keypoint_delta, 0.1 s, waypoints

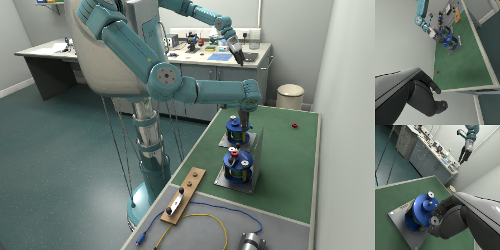R 179 556 842, 0 100 0, 24 0 97, 18, tips 15 30 125, 24 64 126, 6 62 126. L 238 446 1274, 33 94 8, -25 0 97, 11, tips 16 -28 124, 16 -65 125, 6 -43 74. Base. Camera 656, -5 53 84, 100 9 0

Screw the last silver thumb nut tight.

R500501501495500519505501477t502518493i498492497m500494497 L501499499499501501499501501t500500500i500501500m500500499 B500499500
